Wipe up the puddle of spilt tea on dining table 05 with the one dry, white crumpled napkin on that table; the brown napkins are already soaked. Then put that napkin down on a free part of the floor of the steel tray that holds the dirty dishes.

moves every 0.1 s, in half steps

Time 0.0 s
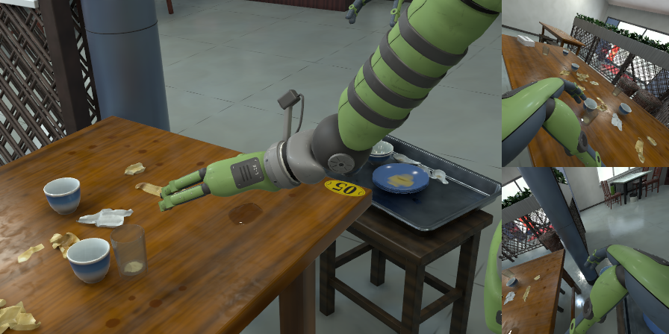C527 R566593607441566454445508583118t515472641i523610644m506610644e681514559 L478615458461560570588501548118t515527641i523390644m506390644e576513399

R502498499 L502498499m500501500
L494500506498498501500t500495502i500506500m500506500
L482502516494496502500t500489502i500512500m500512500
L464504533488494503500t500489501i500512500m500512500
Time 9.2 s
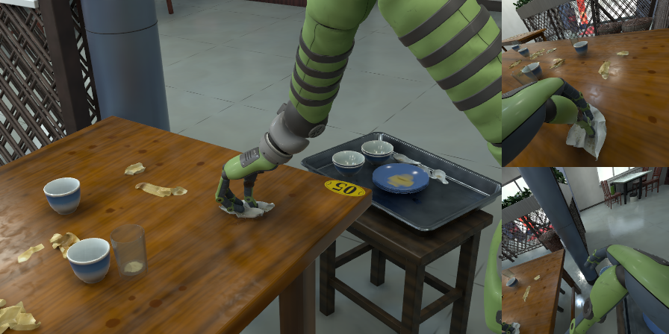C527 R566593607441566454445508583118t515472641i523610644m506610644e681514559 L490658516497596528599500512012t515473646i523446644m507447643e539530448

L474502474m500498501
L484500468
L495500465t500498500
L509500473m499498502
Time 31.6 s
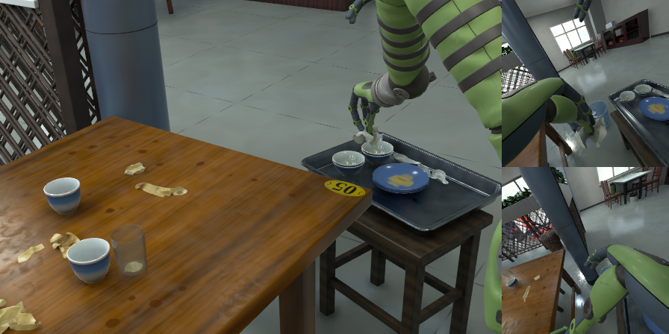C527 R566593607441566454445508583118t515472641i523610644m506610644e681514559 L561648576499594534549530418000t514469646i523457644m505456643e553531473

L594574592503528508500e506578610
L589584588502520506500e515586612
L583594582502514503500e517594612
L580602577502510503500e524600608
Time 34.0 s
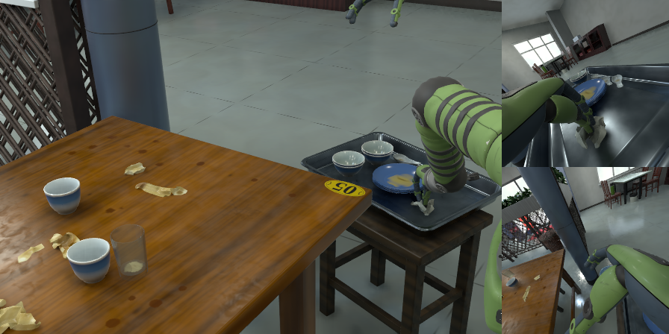C527 R566593607441566454445508583118t515472641i523610644m506610644e681514559 L611728626502593536523534409000t514469646i523457644m505456643e585613525

hold
hold
hold
hold
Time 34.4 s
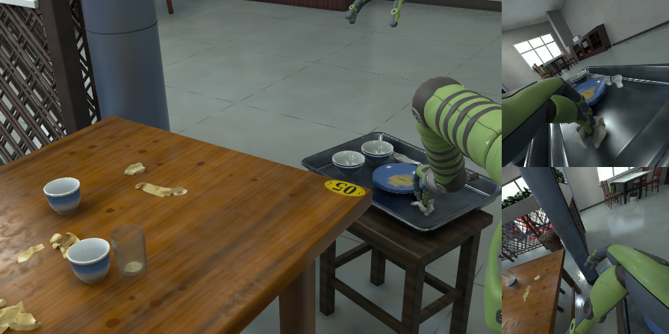C527 R566593607441566454445508583118t515472641i523610644m506610644e681514559 L611728626502593536523534409000t514469646i523457644m505456643e585613525

L499498498
hold
hold
hold
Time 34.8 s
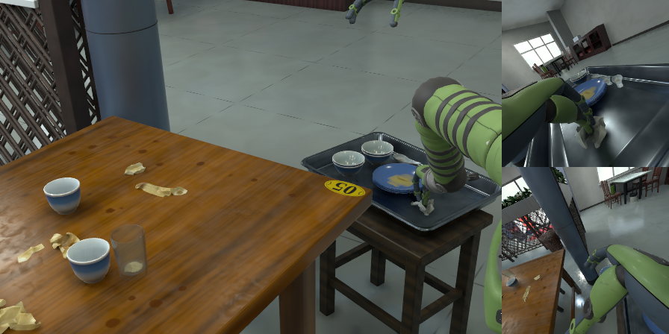C527 R566593607441566454445508583118t515472641i523610644m506610644e681514559 L611728626502593536523534409000t514469646i523457644m505456643e585613525

L499502498
L500506500
L500510500
L500510500
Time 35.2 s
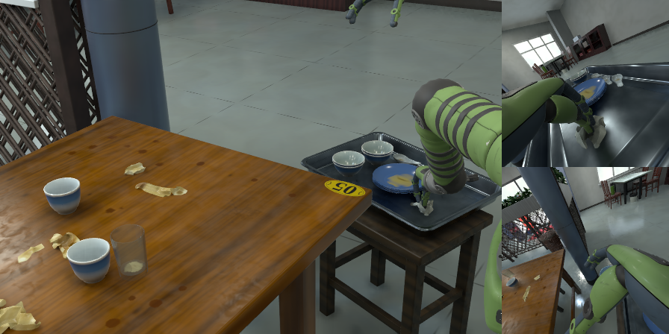C527 R566593607441566454445508583118t515472641i523610644m506610644e681514559 L611729626502593536523534409000t514469646i523457644m505456643e585614525

L500510500
L500510500
L499512503
L500512500
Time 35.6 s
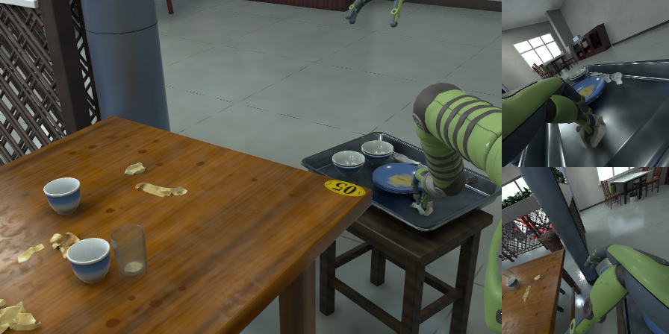C527 R566593607441566454445508583118t515472641i523610644m506610644e681514559 L610731626502593536523534409000t514469646i523457644m505456643e586616525

L500512500
L500512500
L500514500
L501498497
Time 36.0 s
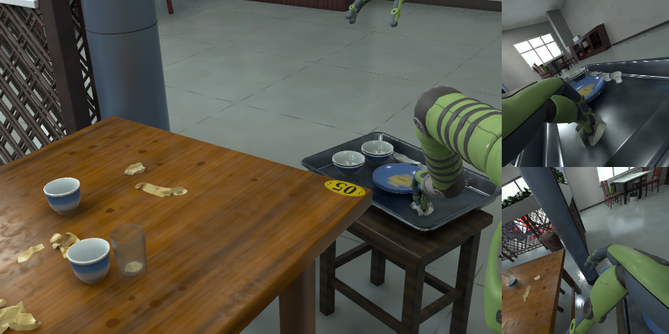C527 R566593607441566454445508583118t515472641i523610644m506610644e681514559 L610732627502593536523535409000t514469646i523457644m505456643e586618525

hold
hold
L501498497i497510495
hold
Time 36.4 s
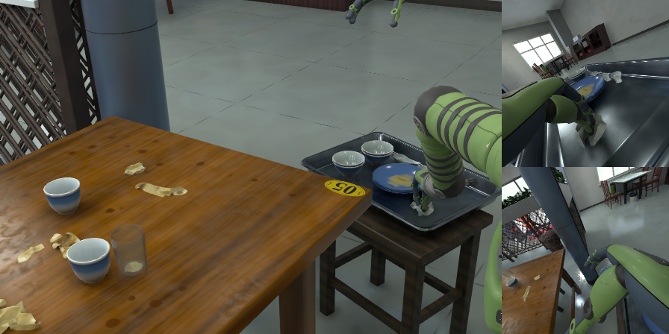C527 R566593607441566454445508583118t515472641i523610644m506610644e681514559 L610732626502593536523534409000t514469646i524458644m506456643e586618525

hold
L502496499
L502494499t502489500i497504497m500500499
L502492499t501503501i500490500m501489501
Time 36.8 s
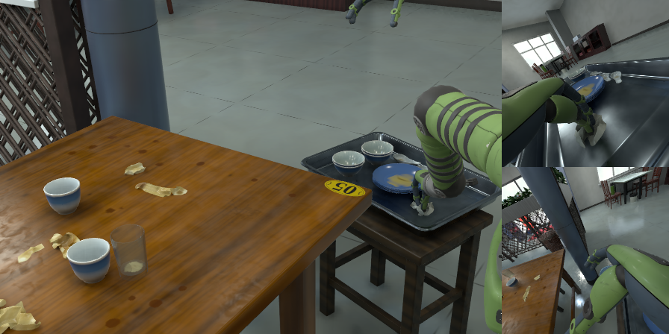C527 R566593607441566454445508583118t515472641i523610644m506610644e681514559 L611732626502593536523534409000t514468646i524456644m506454643e586618525

L499492498t501515501i501479500m501480501
L499490498t501520500i500478500m500480501
L499490498t500516499i499484500m500487500
L501484497498500501500t500511499
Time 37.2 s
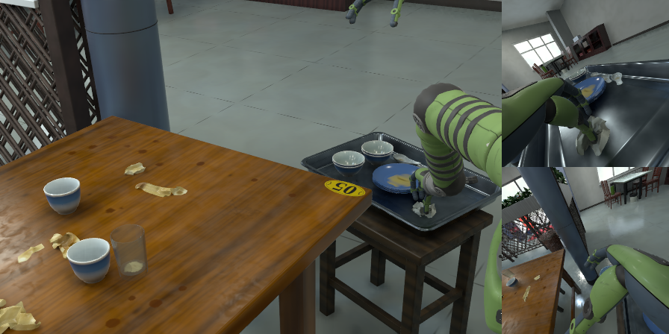C527 R566593607441566454445508583118t515472641i523610644m506610644e681514559 L610730626502593536523534409038t515485647i523432644m506432644e586617525

L501474497t500508499
L501452497
L501432497t500499500
L500404493t500497500
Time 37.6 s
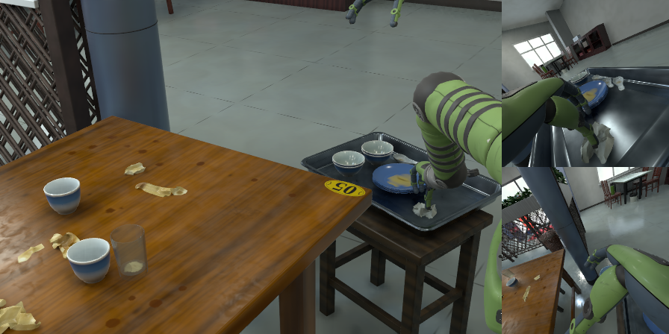C527 R566593607441566454445508583118t515472641i523610644m506610644e681514559 L611724626501594535523534409043t515490646i523431644m506431644e585611526

L501386487t500497500
L499382484t500498500
L500392481
L498414482
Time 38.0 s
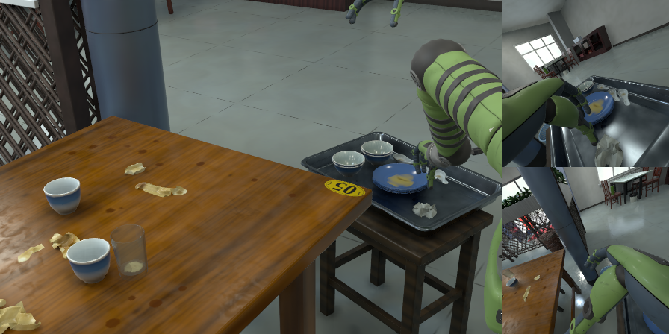C527 R566593607441566454445508583118t515472641i523610644m506610644e681514559 L610707624501594535523534409040t515487646i523431644m506431644e583595525

L500436486
L501460490
hold
hold
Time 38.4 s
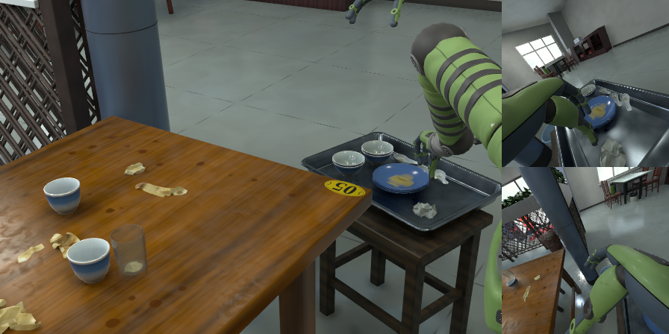C527 R566593607441566454445508583118t515472641i523610644m506610644e681514559 L610701623501594535523534409040t515486646i523431644m506431644e582587523

hold
hold
hold
hold
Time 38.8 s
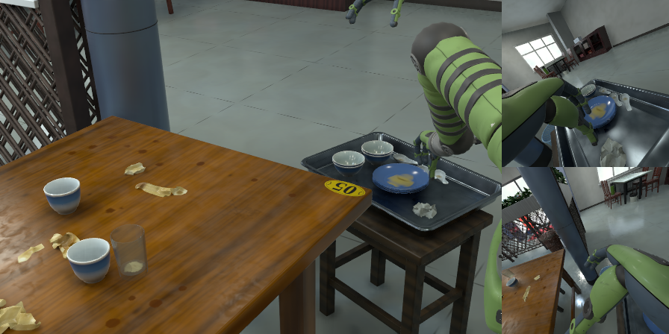C527 R566593607441566454445508583118t515472641i523610644m506610644e681514559 L611701623501594535523534409040t515486646i523431644m506431644e582587523

hold
hold
hold
hold
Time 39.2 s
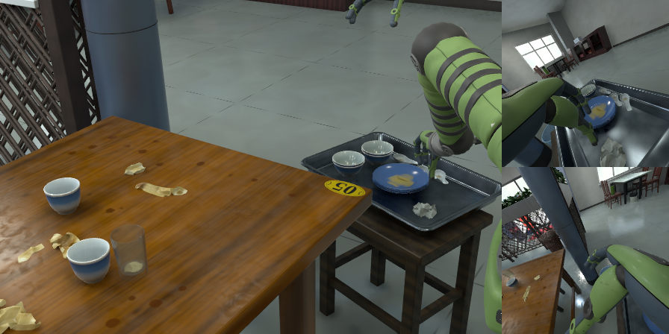C527 R566593607441566454445508583118t515472641i523610644m506610644e681514559 L610701623501594535523534409040t515486646i523431644m506431644e582587523

hold
hold
hold
hold
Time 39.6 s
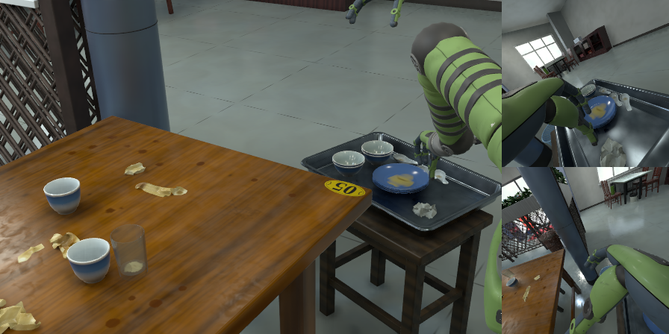C527 R566593607441566454445508583118t515472641i523610644m506610644e681514559 L611701623501594535523534409040t515486646i523431644m506431644e582587523

hold
hold
hold
hold
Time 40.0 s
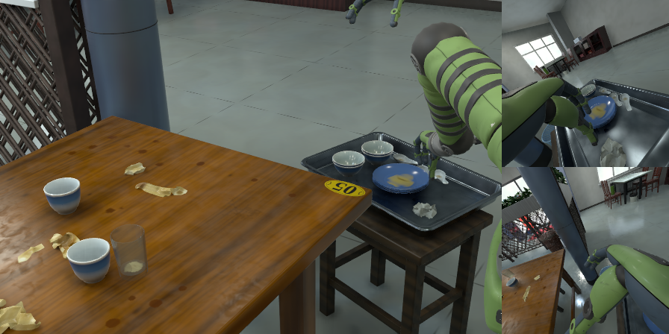C527 R566593607441566454445508583118t515472641i523610644m506610644e681514559 L611701623501594535523534409040t515486646i523431644m506431644e582587523

done
